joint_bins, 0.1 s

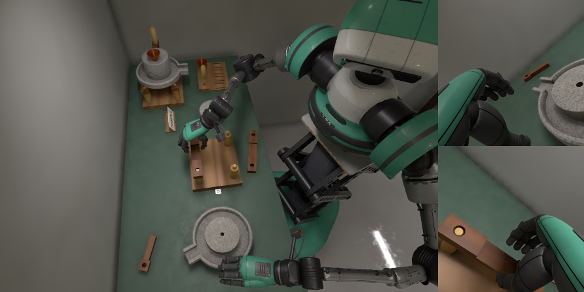R joints 35 47 -36 121 25 -91 59, 495 -217 137, 0 0 -100, 96 -28 0, 44, tips 15 18 124, 21 76 126, 4 76 125, -12 76 122, -27 79 110. L joints 19 58 -23 109 64 -30 -7, 550 225 134, 37 -23 -90, -77 47 -44, 71, tips 15 -3 125, 21 -86 125, 4 -92 125, -12 -92 122, -28 -95 107. Torso joints 258. Base. Camera 653 325 976, -24 -50 -83, -90 44 0

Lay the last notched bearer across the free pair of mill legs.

124 138 137 133 137 130 126 117 128 128 128 128 128 128 128 128 128 128 128 128 128 128 128 126 124 129 140 111 117 144 160 128 129 128 128 128 128 128 126 128 128 128 128 128 132 128 128 128 128 128
